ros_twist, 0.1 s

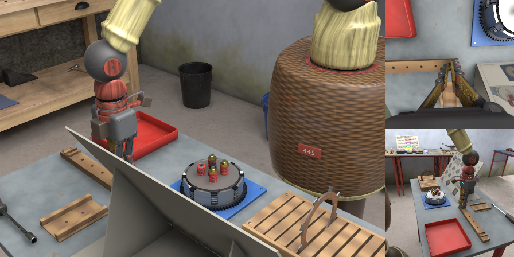R 581 -282 38, -1 0 -100, 17 99 0, 6. Camera 1154 331 620, -71 -51 -49, -57 82 -3

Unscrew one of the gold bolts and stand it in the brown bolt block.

twist: {linear: {x: -0.004, y: -0.004, z: 0.000}, angular: {x: 0.01, y: 0.03, z: 0.00}}
gripper: {position: 0.021}
